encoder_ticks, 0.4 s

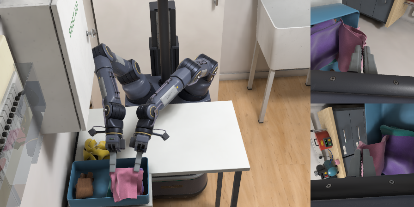R joints 0 38 8 68 -60 26 -52, 757 -241 1008, 84 -6 -55, -55 0 -84, 3. L joints -32 67 5 35 -52 37 -40, 761 -149 1007, 82 -23 -52, 55 9 83, 3. Torso joints 395. Base. Camera 1709 -53 2169, -75 -1 -66, 3 100 -5
2048,2483,2142,2817,1369,2347,1462,3,1682,2812,2102,2447,1461,2466,1596,3,395,0,0,2048

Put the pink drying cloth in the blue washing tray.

2079,2450,2215,2821,1470,2496,1349,0,1689,2776,2166,2462,1531,2589,1523,0,395,0,0,2048
